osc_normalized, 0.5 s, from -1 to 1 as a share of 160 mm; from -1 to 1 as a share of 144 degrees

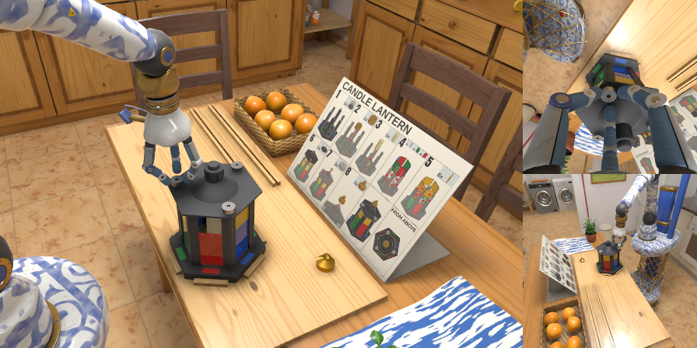R 443 19 215, 4 -6 -100, 97 -24 5, 27, tips 0 -22 147, 19 11 146, -19 11 146. Base. Camera -13 -537 763, 63 48 -61, 62 -78 3

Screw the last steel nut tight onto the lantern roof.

[0.000, 0.000, 0.000, -0.017, 0.024, 0.406, 0.61, 0.000, 0.000, 0.000, 0.000, 0.000, 0.000, 0.000, 0.000, 0.000, 0.000, 0.000, 0.000]
